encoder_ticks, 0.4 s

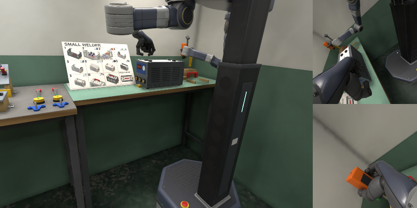R joints 44 37 -70 91 -49 -77 164, 626 -338 1062, 98 -16 -6, -16 -99 1, 36, tips 14 18 124, 21 69 126, 4 69 125, -13 69 121, -28 68 109. L joints 95 82 -80 119 121 -87 -64, 283 257 1031, 0 0 -100, 0 100 0, 16, tips 17 -25 106, 17 -69 107, 7 -43 74, -10 -41 66, -21 -39 60. Torso joints 598. Base. Camera -561 747 1104, 78 -53 -34, -55 -83 5
2554,2473,1253,3084,1490,1169,3911,36,14,18,124,21,69,126,4,69,125,-13,69,121,-28,68,109,3131,2981,1136,3405,3427,1063,1318,16,17,-25,106,17,-69,107,7,-43,74,-10,-41,66,-21,-39,60,598,0,0,2048

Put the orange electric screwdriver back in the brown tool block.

2560,2471,1240,3077,1486,1170,3925,21,15,53,113,20,52,121,4,60,122,-12,64,120,-27,65,109,3131,2981,1136,3405,3427,1063,1318,16,17,-25,106,17,-69,107,7,-43,74,-10,-41,65,-21,-39,60,598,0,0,2048
